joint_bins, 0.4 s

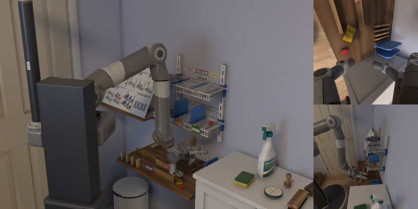R joints 35 66 -11 119 2 -46 28, 437 -376 116, 41 -37 -83, 62 -56 56, 45, tips 0 -42 168, 30 122 159, 0 27 160, -30 125 157. Torso joints 929. Base. Camera -1366 -697 1131, 91 25 -34, 26 -97 0

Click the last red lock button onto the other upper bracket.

125 126 125 121 104 161 119 51 128 136 125 128 128 128 128 127 128 128 128 128 128 128 128 128
